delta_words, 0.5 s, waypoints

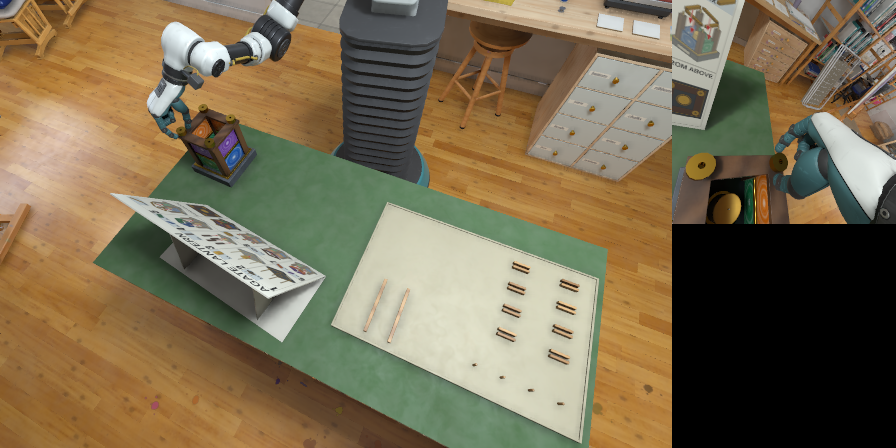R -449 651 645, -1 100 -1, -84 -2 -54, 16, tips 8 23 125, 23 65 126, 7 45 70, -10 41 62, -21 40 56. Base. Camera 823, -3 88 47, 100 4 0

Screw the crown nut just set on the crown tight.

R up 1 tipaway 0 close 16t502519498i501479496m500500499r500500500l500500500 B500500500
